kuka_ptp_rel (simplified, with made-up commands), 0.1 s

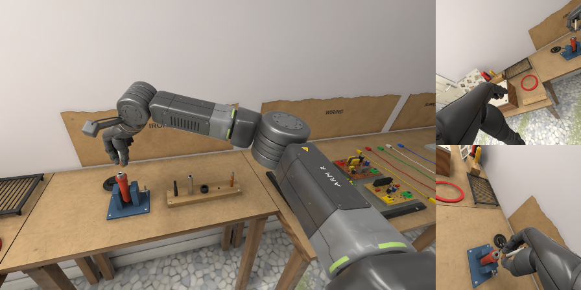R joints 101 24 -86 74 76 -64 28, 638 -54 200, 0 0 -100, 90 44 0, 6, tips 15 37 124, 24 58 125, 7 59 126, -10 43 56, -22 41 51. L joints 32 108 12 108 107 -86 21, 357 432 392, 0 0 -100, -100 0 0, 96, tips 15 12 123, 21 -106 124, 4 -106 125, -13 -107 122, -28 -104 102. Torso joints 230. Base. Head -31 28. Camera 122 -44 558, 71 -45 -54, -51 -86 5

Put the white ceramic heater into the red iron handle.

R: PTP_REL {A1 -0.28, A2 -0.43, A3 -0.58, A4 -0.18, A5 -0.28, A6 0.66, A7 0.47}
R: GRIP(0.0)
